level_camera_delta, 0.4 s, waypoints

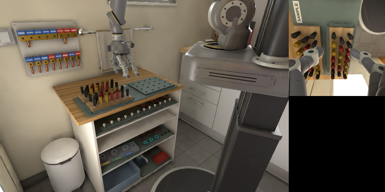R -132 315 926, 3 100 -4, 60 -5 -80, 59, tips 0 -42 176, 30 120 161, 0 40 178, -30 124 157. Base. Camera 485, 0 45 89, 100 -1 0

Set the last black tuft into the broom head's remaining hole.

R495450476500500499502t500499500i500506495m500501501r500500500 B500500500
